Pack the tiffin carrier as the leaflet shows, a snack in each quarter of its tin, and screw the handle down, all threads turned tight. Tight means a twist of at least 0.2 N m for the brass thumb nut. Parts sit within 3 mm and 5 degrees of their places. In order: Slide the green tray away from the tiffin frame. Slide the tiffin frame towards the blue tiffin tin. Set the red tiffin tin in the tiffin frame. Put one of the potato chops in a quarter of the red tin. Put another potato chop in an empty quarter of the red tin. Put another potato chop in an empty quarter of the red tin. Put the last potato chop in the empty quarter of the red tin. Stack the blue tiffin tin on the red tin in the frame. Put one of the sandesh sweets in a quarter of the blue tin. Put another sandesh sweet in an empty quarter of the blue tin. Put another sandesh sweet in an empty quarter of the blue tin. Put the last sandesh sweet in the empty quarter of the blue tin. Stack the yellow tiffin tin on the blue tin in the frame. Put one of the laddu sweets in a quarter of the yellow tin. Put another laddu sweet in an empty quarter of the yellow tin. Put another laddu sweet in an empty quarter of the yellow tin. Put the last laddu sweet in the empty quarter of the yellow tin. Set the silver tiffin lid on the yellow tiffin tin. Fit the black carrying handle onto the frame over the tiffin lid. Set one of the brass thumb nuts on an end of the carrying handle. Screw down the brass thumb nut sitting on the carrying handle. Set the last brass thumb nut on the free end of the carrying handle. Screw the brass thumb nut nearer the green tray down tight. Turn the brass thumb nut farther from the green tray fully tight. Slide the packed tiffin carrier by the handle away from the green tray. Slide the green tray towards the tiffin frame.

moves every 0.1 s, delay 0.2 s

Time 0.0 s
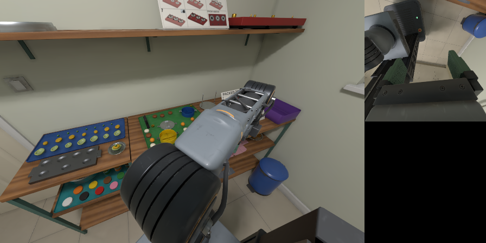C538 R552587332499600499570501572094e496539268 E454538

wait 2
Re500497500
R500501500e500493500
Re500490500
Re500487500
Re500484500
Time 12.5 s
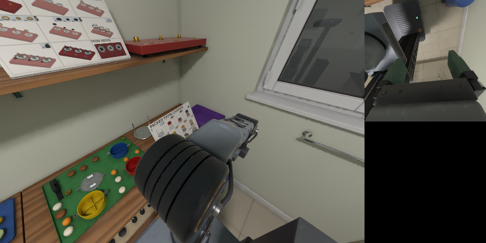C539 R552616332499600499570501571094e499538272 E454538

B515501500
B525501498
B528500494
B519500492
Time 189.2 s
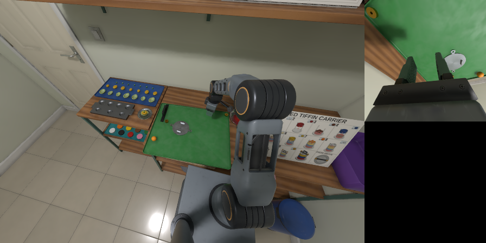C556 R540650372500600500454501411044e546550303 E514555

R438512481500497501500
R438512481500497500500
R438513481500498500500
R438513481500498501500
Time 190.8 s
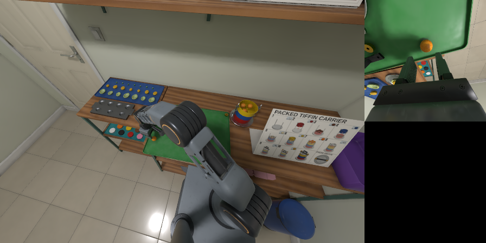C556 R450668343500600500467500406044e500566297 E514555

hold
R500500501
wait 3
R500507499
R500514498
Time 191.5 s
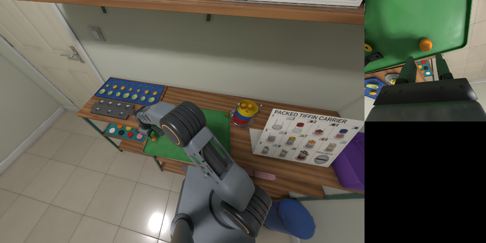C556 R450668343500600500467500406044e500566297 E514555

R500520499
R500521500500500500497
R500519500
R500513500
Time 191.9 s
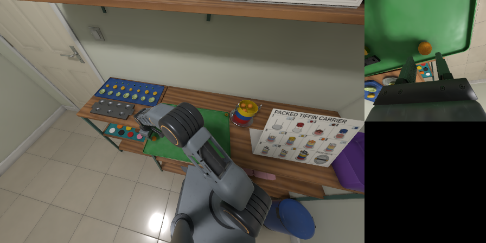C556 R450673343500600500467500406044e498569298 E514555

R500507499
hold
R500501500500500500497
hold
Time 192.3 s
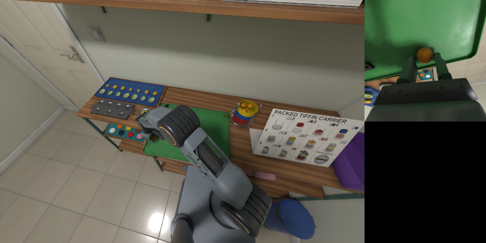C556 R450679342500600500467500406041e497572300 E514555

R501500500500500500497
hold
R500499500500500500497
hold
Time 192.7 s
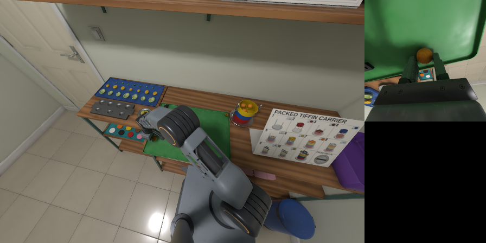C556 R450680342500600500467500406035e497573300 E514555

R500500500500500500497
hold
R500500500500500500497
R501499500
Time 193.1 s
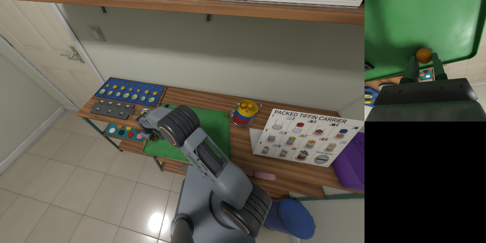C556 R450680342500600500467500406031e497573300 E514555

R503493501500500500497
R506487502
R515486503500501500497
R525490505
R539490510500501500500
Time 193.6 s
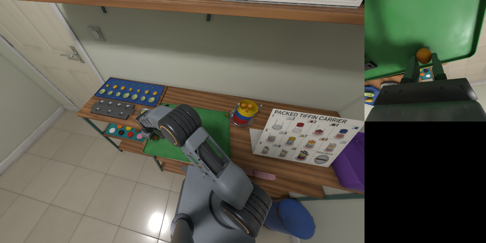C556 R451677343500600500467500406029e498570299 E514555

R552488513500502500500
R560486514500503500500
R562486515500503500500
R562487515
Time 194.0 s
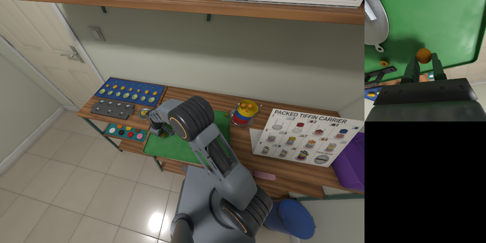C556 R466672347500600500465500406029e507563300 E514555

R562487515500502499500
R562486515500503499500
R562486515500503499500
R563486515499503500500
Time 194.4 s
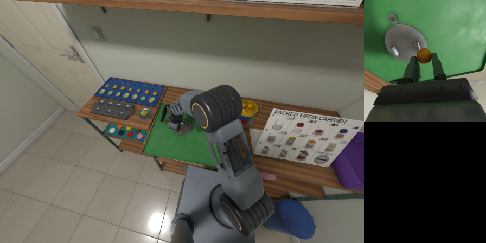C556 R492666353500600500462500408029e521554301 E514555

R563486515499502500497
R562486515500502499500
R562486515500503499500
R562486516500503499500
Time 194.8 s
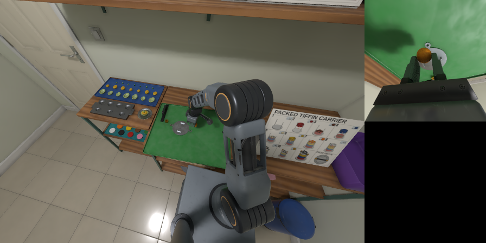C556 R519660360499600500458499409029e535550301 E514555

R563486516500502499500
R562486515500502499500
R562486515500503499500
R562486515500503499500
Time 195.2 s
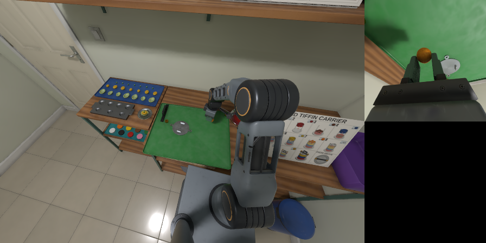C556 R545654366499600500455500411028e547549302 E514555

R563486515500503499497
R562486515500503500500
R561486515500503500500
R562486515500503499500
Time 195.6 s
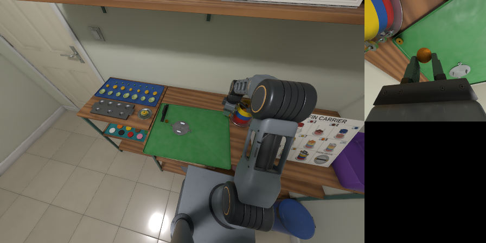C556 R571648373500600500451500413028e558551303 E514555

R560487514500502499500
R553489513
R544492511500501500500
R530495507
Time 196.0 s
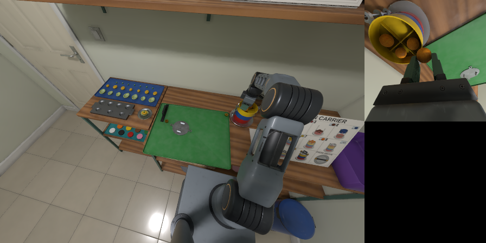C556 R597643379500600500448499415028e569558307 E514555

R518497504501501499500
R508498502
hold
hold
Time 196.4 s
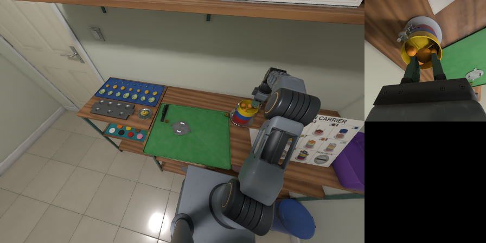C556 R611640383500600500447500415028e576564310 E514555

hold
hold
R500509501500503500500
R500519501500505500500
R499527501
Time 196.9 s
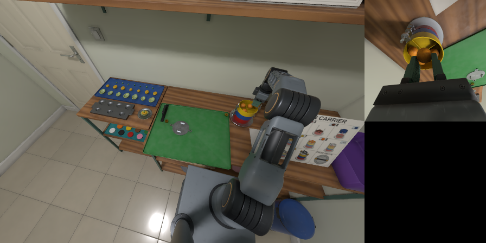C556 R612640383500600500446500416028e576565310 E514555

R499527501500502500500
R500523500
R501516500500500500506
R500509500
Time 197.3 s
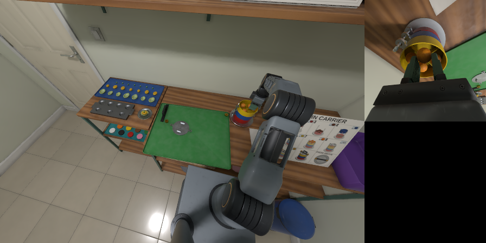C556 R612650383500600500442500418028e577568312 E514555

R500503500
hold
hold
hold
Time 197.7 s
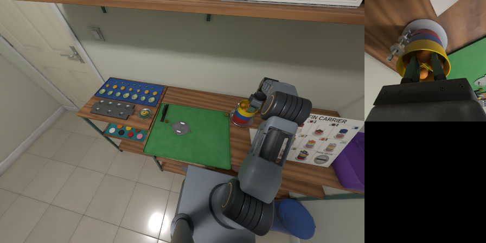C556 R612654383500600500442500418028e577570313 E514555

hold
hold
hold
hold
hold
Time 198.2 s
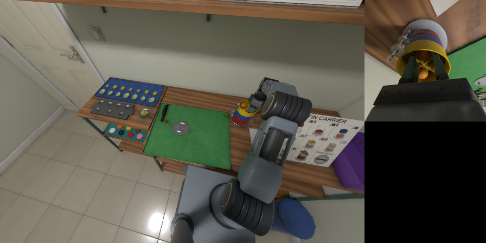C556 R612654383500600500442500418034e577570313 E514555

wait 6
R500500500500498500500
R500500500500495500500
R500500500500493500500
R500501500500492500500
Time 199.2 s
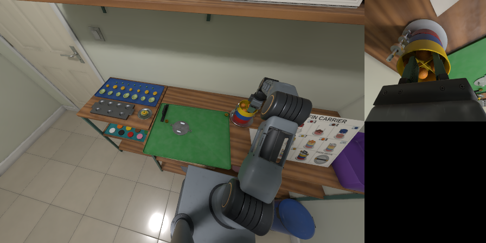C556 R612654383500600500443500418034e577570313 E514555

R500501500500493500500
R500502500500495500500
R500504500
R500505500
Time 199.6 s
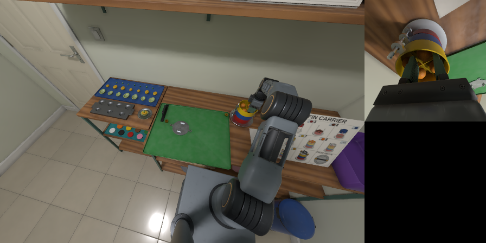C556 R612655383500600500452500412034e577570313 E514555

hold
hold
R500500500500500500497
R500501500
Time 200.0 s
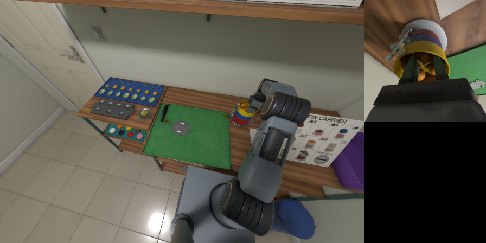C556 R612656383500600500454500411034e578571313 E514555

hold
hold
R500500500500500500497
hold
R500500500500500500497
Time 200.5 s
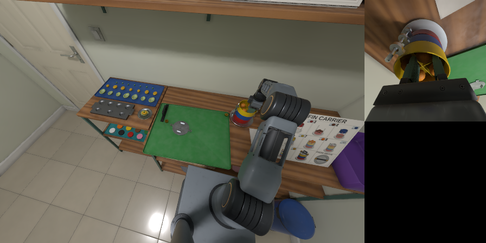C556 R612656383500600500454500411030e578571314 E514555

R500500500500500500497
R500500500500500500497
hold
R500500500500500500497
R500499500
R500497500500498500500
R500495500500497500500
R499495499500497500500
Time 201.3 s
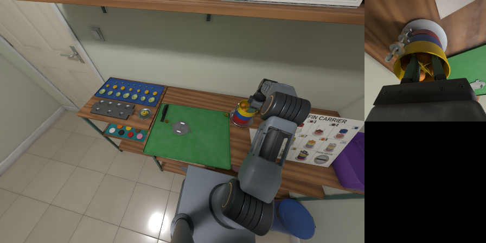C556 R612656383500600500454500411028e578571314 E514555

R497497499500497500500
R497501500
R499503500
hold
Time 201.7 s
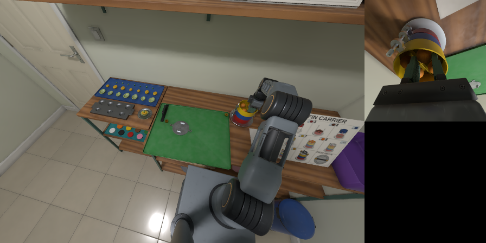C556 R611655383500600500458500409028e577570313 E514555

hold
hold
R500501500
R500501500500500500505
hold
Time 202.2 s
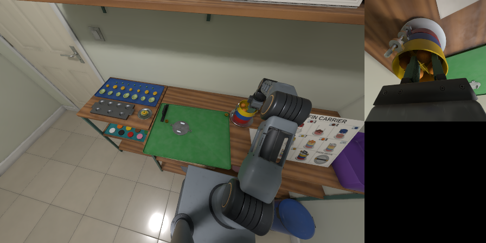C556 R611656383500600500458500409028e577570313 E514555

hold
hold
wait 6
R500497500
R500494500
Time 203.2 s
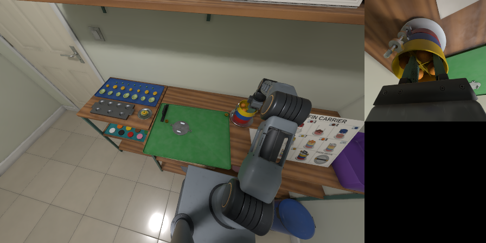C556 R611656383500600500458500409033e577570313 E514555

R500493500
R500494500
hold
hold
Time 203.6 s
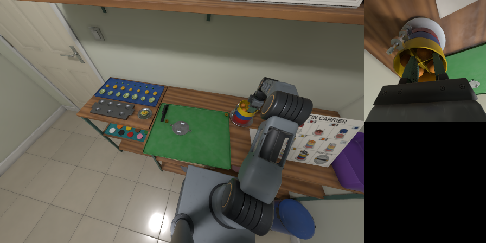C556 R611654383500600500458500409033e577569313 E514555

hold
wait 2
R500501499
R501502499
R501502498
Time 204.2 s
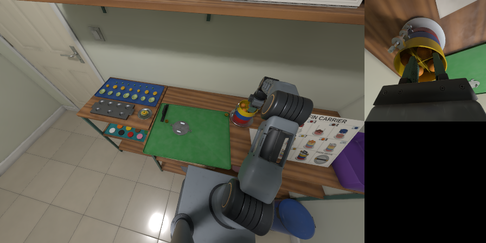C556 R611653383500600500458500409033e577569313 E514555

R501501498
hold
hold
hold
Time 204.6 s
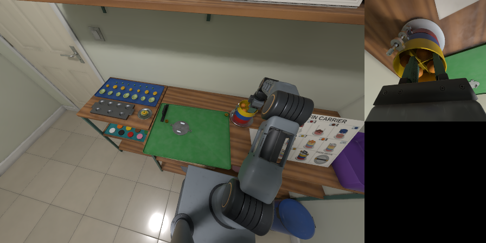C556 R611654382500600500458500409033e577569312 E514555

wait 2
R502499502
R504497504
R507498505
R509499505
R508500504
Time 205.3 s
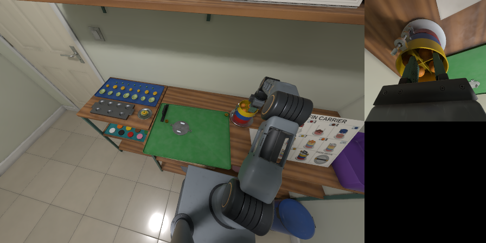C556 R613653383500600500458500409033e577570313 E514555

R506500503
R504500502
R503500500
R502500500
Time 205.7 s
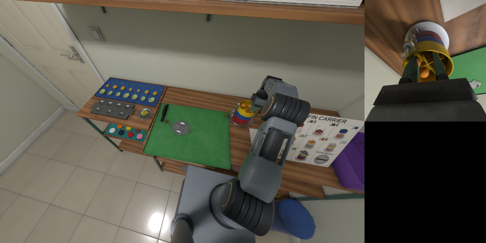C556 R616653385500600500458500409033e579573314 E514555

hold
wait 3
R499497500
R498494500
R499489500
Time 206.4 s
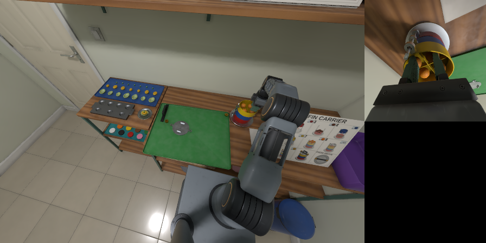C556 R616653385500600500458500409033e580573314 E514555

R499485499500499500500
R492480498500496500500
R481478496500493500508
R462484492500485500500
